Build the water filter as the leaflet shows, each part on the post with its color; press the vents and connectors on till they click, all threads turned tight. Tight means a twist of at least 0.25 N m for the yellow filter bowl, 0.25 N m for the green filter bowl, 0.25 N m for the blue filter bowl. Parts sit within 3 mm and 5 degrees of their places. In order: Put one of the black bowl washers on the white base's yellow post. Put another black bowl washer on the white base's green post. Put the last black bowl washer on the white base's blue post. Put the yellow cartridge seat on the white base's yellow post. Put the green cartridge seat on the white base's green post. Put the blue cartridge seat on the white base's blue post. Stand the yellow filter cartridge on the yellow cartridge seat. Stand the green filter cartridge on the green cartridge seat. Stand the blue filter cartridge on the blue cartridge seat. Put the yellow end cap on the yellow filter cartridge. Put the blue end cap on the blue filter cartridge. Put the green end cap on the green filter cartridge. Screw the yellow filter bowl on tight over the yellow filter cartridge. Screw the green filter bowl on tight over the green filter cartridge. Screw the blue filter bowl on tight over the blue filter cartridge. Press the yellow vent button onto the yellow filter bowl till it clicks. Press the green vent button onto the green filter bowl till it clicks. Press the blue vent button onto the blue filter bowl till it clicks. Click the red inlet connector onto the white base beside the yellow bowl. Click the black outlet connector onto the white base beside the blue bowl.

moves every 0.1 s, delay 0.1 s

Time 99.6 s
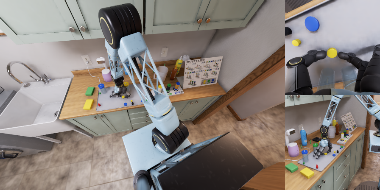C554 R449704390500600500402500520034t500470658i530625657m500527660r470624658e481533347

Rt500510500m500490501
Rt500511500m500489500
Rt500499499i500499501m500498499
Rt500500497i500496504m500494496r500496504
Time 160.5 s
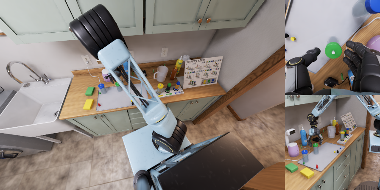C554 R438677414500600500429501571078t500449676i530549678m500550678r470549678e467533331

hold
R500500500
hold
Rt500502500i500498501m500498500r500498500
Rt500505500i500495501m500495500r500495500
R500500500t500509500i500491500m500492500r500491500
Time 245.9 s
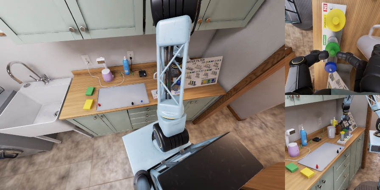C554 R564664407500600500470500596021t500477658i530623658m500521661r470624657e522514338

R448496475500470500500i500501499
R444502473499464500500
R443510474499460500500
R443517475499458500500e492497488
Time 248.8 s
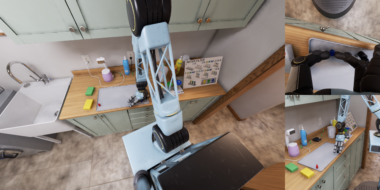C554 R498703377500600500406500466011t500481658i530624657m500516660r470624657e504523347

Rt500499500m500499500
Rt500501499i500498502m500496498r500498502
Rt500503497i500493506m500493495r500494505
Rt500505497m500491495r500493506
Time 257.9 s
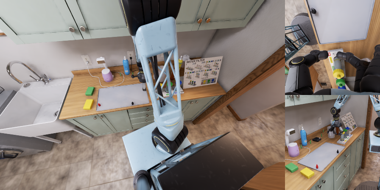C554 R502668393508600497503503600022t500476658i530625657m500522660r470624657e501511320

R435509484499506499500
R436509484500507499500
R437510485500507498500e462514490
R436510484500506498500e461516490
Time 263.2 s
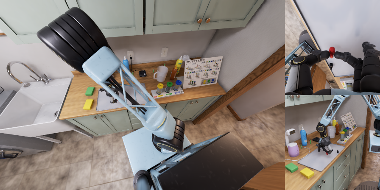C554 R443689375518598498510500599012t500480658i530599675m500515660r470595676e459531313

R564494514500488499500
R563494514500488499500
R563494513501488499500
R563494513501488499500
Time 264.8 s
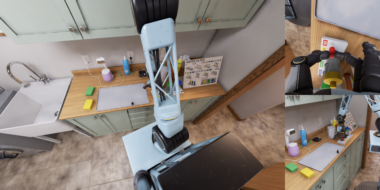C554 R531687396518598508459500591012t500480658i530599675m500515660r470595676e507516337

hold
hold
hold
R501505499
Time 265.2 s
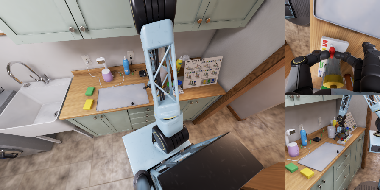C554 R531688396518598508459500591012t500480658i530599675m500515660r470595676e507518339

R502510498
R502510499
R501508500
R500504499
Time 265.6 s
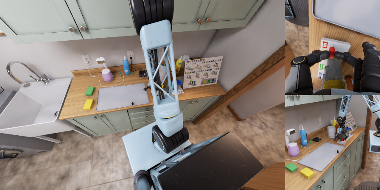C554 R532692395518598508460500591012t500480658i530599675m500515660r470595676e506520342

hold
hold
R500504500t500510495i500500499m500486493
R500508500t500514492i500501499m500480488r500501500
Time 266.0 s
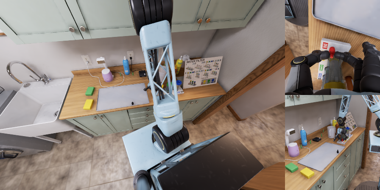C554 R532693395518598508460500591011t500480658i530599675m500515660r470595676e506520343

R500510500i500499500m500479487
R500510500t500515491i500496501m500478486r500499500
R500512500m500477487
R500515500t500514492i500497501
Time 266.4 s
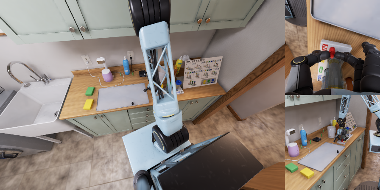C554 R532696396518598509460500591012t500481657i530596675m500516660r470595676e505522346

R500514500
R500512500
R500503500
R500496500
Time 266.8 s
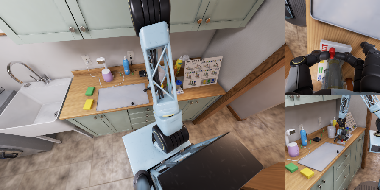C554 R532696396518598508460500591013t500480656i530595676m500516658r470594676e505522347

R500495499
hold
hold
Rt500515491m500477485
Rt500511493m500482489
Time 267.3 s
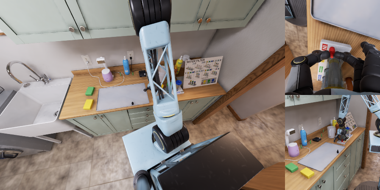C554 R532695395518598508460500591011t500481659i530595676m500515661r470594676e505521345

R501497500t500504498m500493497
Rt500499500m500500499
Rm500501500
Rt500498500
Rm500502500
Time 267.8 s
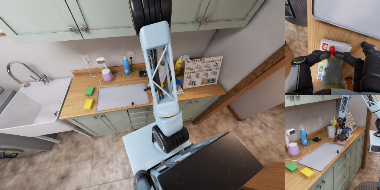C554 R532694395518598508460500591011t500481659i530595676m500515661r470594676e506521344

Rt500497500i500510495m500504500r500510495
Rt500495499i500516491m500506499r500520489
Rt500497499i500517490
Ri500515490r500518488
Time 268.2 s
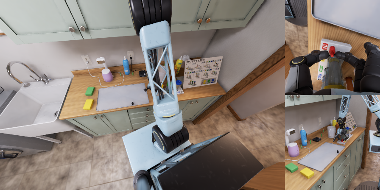C554 R532694395518598508460500591020t500477658i530606670m500520661r470608669e506521344

Ri500512492r500511492
Ri500509494r500509493
Ri500507495r500505496
Ri500505496
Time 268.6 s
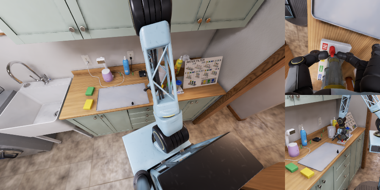C554 R532694395518598508460500591023t500476658i530621660m500522660r470622659e506521344

R499498500r500502498
R496491498500501500500
R491484496500503501500
R477482490500509501500
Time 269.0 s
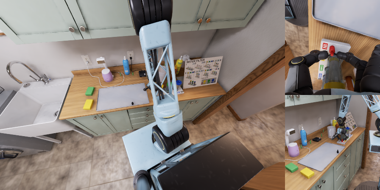C554 R531692395518598508461500592023t500476658i530625657m500522660r470624657e506520342

R464484484500516502500e486490474
R456488481500520502500e482493475
R456493480500522502500e478497479
R454496480499525502500e476500481
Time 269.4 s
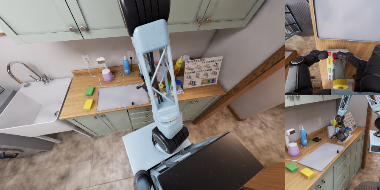C554 R515685388517598504485498599023t500476658i530625657m500522660r470625657e500516332

R451497479499526501500e475502482
R450499479499527501500e474503482
R448501477499527501500e473504483
R450504478499524501500
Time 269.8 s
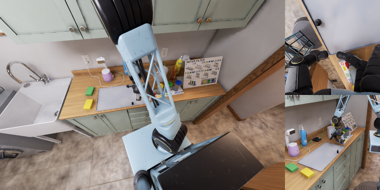C554 R494684378516599497525499597023t500476658i530625657m500522660r470625657e489516323

R456508481500519501500
R468512486500512500500
R483515493499506500500
R494514498
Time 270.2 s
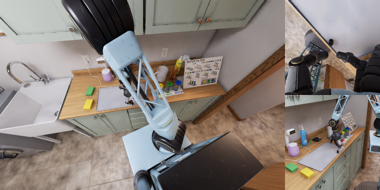C554 R477688370515599493548499588023t500476658i530625657m500522660r470625657e478520317

hold
hold
hold
hold
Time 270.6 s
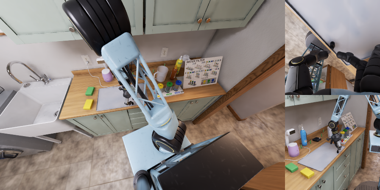C554 R476691370514599492549500587023t500476658i530625657m500522660r470625657e475522320

R500512500
R500523500
R500524501
R500517500
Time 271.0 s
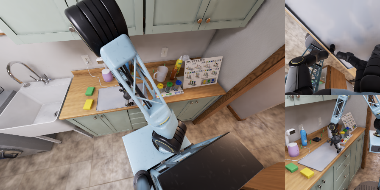C554 R476697370514599492549500587023t500476658i530625657m500522660r470625657e473525323

R501508499
hold
hold
R499500500t500502500m500498500
R499500501t500505500m500495500
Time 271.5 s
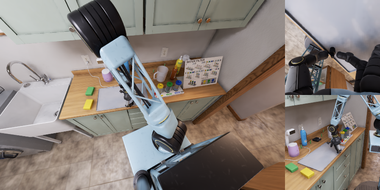C554 R476701370514599492549500587023t500476658i530625657m500522660r470625657e471528327

Rm500495500
Rt500504500m500495500
Rt500503500m500495500
Rt500503500m500495500
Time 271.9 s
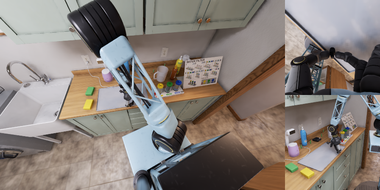C554 R476701370514599492549500587013t500481658i530625657m500516660r470625657e471528327

Rt500500499m500497498r500500501
Rt500502498i500497503m500493496r500496504
R500500500t500505496i500493506m500490493r500493506
R500499500t500506496i500491508m500489494r500493506
R500498500t500508496i500492506m500488494r500492506
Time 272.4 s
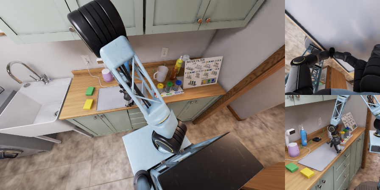C554 R476700370514599492549500587012t500480658i530622659m500515660r470622660e471528326

R500496500i500492506r500492506
R502490500500501500500i500493505r500492506
R507483501501503501500i500497502r500492505
R519472505502509501500r500492505
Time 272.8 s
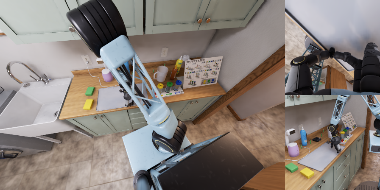C554 R476698370514599492549500587012t500480658i530609670m500515660r470612667e472526325

R532462508502515501500r500492505
R540456509502521501500r500492505
R545455510503525500500
R548457512503528500500
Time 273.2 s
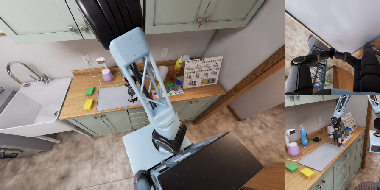C554 R488683373510599493567499574012t500480658i530605672m500515660r470603673e485516318

R551461513503530501500
R555466515502531501500
R557472517502533501500
R559477519502534500500
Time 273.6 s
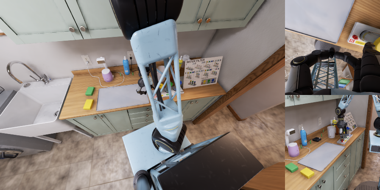C554 R510666379504600493592499538012t500480658i530605672m500515660r470599675e502507310

R561481520501535501500
R562486521500535501500
R562489521500535501500e497509528
R561492521500534501500
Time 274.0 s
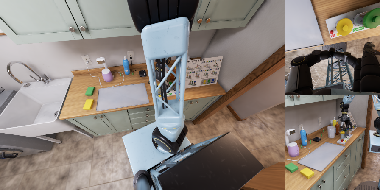C554 R536657388498600494599501486012t500480658i530605672m500515660r470599675e509507314

R560494521499533501500
R559497521498532501500
R557499520499530501500
R555501519499528501500
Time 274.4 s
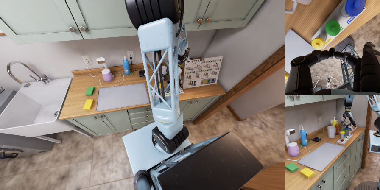C554 R562654397492600494579503439012t500480658i530605672m500515660r470599675e508514332

R554503519498526501500
R554508519498524502500
R553514519498522502500
R550521517498520501500
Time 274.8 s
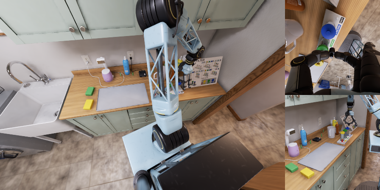C554 R586656406487599495548502413012t500480658i530605672m500515660r470599675e515524353

R540532514499516500500
R527539510500511500500e520532535
R514537504500506500500t500508495m500489495
R503533501
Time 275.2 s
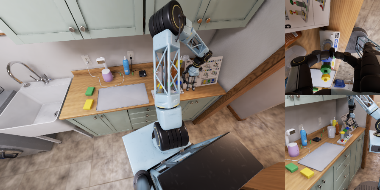C554 R603669412484599496525500403012t500480658i530605672m500515660r470599675e526540372

R499530499
R499529499
R499527500
R499521500
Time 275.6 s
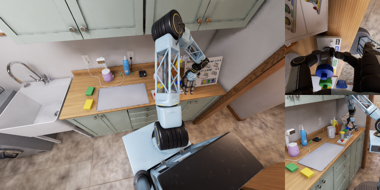C554 R605683413484599496524500403012t500480658i530605672m500515661r470599675e529547379

R499511499
hold
R500499500
hold
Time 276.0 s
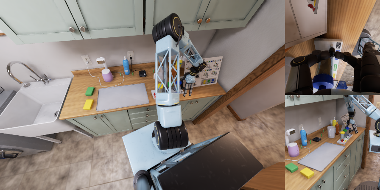C554 R604689413484599496524500403012t500480658i530605672m500515661r470599675e530550381

R500501501
R500506501
R500510501
R500509501
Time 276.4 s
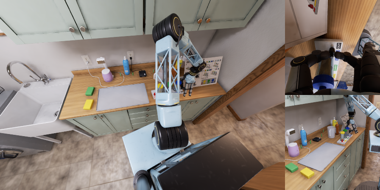C554 R604690413484599496524500403012t500480658i530605672m500515661r470599675e531550381

R500506500
R500503500
hold
hold
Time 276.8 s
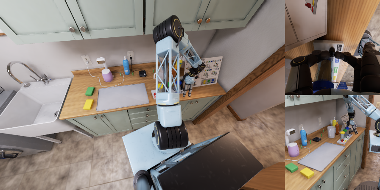C554 R604693413484599496524500403012t500480658i530605672m500515661r470599675e532552383

hold
R500504500t500509495m500486493r500500499
R500508500t500513492m500480488r500501499
R500510500t500514491m500479487r500499500
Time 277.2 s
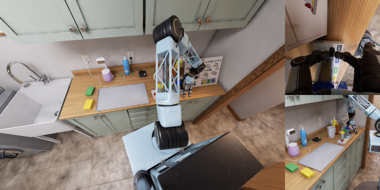C554 R604693413484599496524500403012t500480658i530605672m500515661r470599675e532552383

R500510500t500515491m500478487r500497501e500508505
R500512500t500515492i500503498
R499515500t500514493m500477487r500497501
R500515500
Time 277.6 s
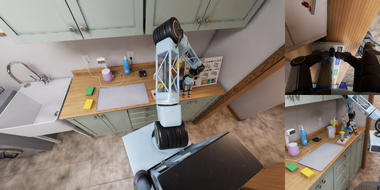C554 R605695414484599496524500403012t500481657i530605672m500516660r470596675e532554384

R500513500
R500504500
R500496500
R500495500
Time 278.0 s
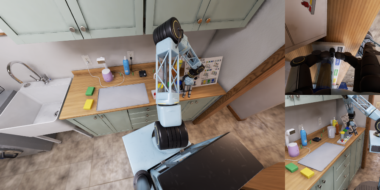C554 R605695413484599496524500403012t500481657i530605672m500516659r470595676e532554384

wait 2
Rt500515491m500477485
R500497500t500511493i500502499m500482489
Rt500504498i500501500m500493497
Rt500499500m500500499
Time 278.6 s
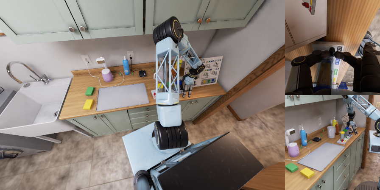C554 R604695413484599496524500403011t500481659i530606672m500515662r470595676e532553383

R500497500m500501500
Rt500498500
Ri500503498m500503500r500504498
Rt500495499i500508494m500506499r500515492
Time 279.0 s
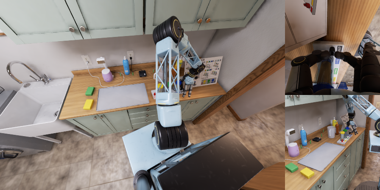C554 R605694413484599496524500403012t500480659i530605672m500515661r470595676e532553383

Rt500493499i500514490m500508499r500520488
Rt500493499i500511492m500508499r500519488
Ri500509493r500515489
Rt500498500i500505496
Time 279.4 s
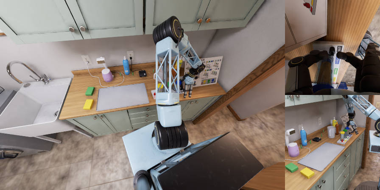C554 R605694413484599496524500403025t500474658i530614666m500523660r470613666e532553383

Ri500505496r500507495
hold
Ri500505496
R500498500i500505496
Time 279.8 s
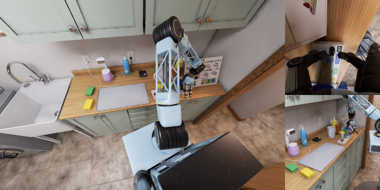C554 R605694413484599496524500403030t500472658i530618663m500525660r470624657e532553383

R500490499i500505495
R501483497500500499500i500504496
R503478493i500505496
R505476490501500498500i500503497
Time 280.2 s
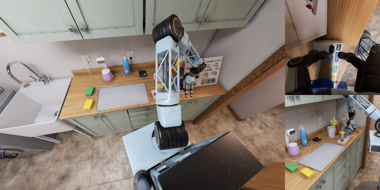C554 R605690413485599496524500403030t500472658i530620661m500526660r470624657e530550381

R508470485501500497500i500504496
R507463480501500496500e488476479
R501456478501500495500
R494451477501500494500
